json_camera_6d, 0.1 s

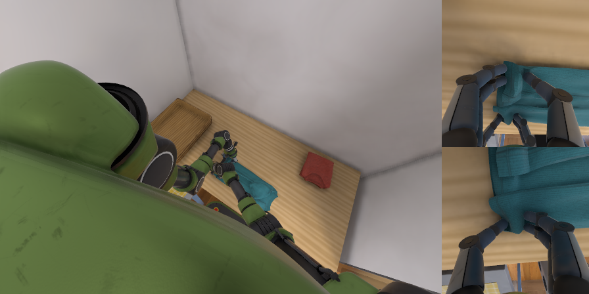R -25 177 1000, 3 43 90, 80 53 -27, 26, tips 0 -22 145, 12 22 146, -12 21 146. L 59 86 1047, -2 48 88, 81 53 -27, 26, tips 0 22 145, 12 -22 146, -12 -21 146. Base. Camera 991, 0 -45 -89
{"right": {"position": [-0.025, 0.177, 1.000], "rotation": [0.593, -0.734, 0.331, 0.805, 0.527, -0.273], "gripper": 0.026, "thumb": [0.000, -0.022, 0.145], "index": [0.012, 0.022, 0.146], "middle": [-0.012, 0.021, 0.146]}, "left": {"position": [0.059, 0.086, 1.047], "rotation": [0.591, -0.701, 0.399, 0.807, 0.525, -0.271], "gripper": 0.026, "thumb": [0.000, 0.022, 0.145], "index": [0.012, -0.022, 0.146], "middle": [-0.012, -0.021, 0.146]}, "base": [0.000, 0.000, 0.000]}

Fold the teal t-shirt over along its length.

{"right": {"position": [-0.021, 0.180, 1.002], "rotation": [0.593, -0.733, 0.333, 0.805, 0.528, -0.271], "gripper": 0.018, "thumb": [0.000, -0.017, 0.145], "index": [0.012, 0.019, 0.146], "middle": [-0.012, 0.017, 0.146]}, "left": {"position": [0.062, 0.090, 1.050], "rotation": [0.591, -0.700, 0.401, 0.807, 0.526, -0.269], "gripper": 0.019, "thumb": [0.000, 0.018, 0.145], "index": [0.012, -0.018, 0.146], "middle": [-0.012, -0.018, 0.146]}, "base": [0.000, 0.000, 0.000]}
